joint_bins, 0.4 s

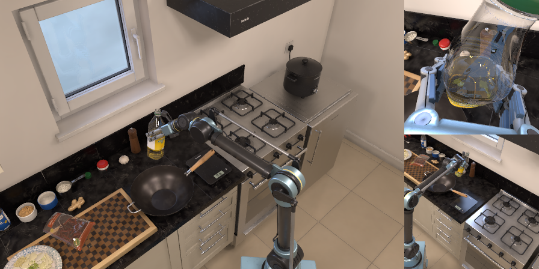R joints -52 8 86 20 42 -7, 707 666 262, 27 73 -63, 80 -53 -27, 73. Camera -619 302 1532, 72 7 -69, 7 -100 -2

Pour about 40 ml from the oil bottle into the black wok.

107 119 126 118 126 204 140
